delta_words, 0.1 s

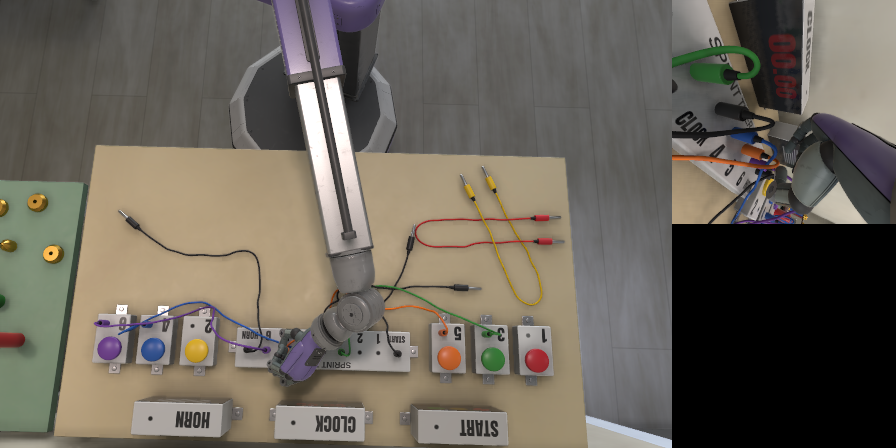R -117 1023 -19, -75 63 17, -17 7 -98, 7, tips 18 29 104, 18 66 105, 7 36 86, -9 32 79, -18 32 70. Base. Camera 1120, 0 97 23, 100 0 0

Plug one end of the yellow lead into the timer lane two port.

R right 1 up 9 away 1 cw 1 close 1t500499500i500501500m500501500r500500499l500500501
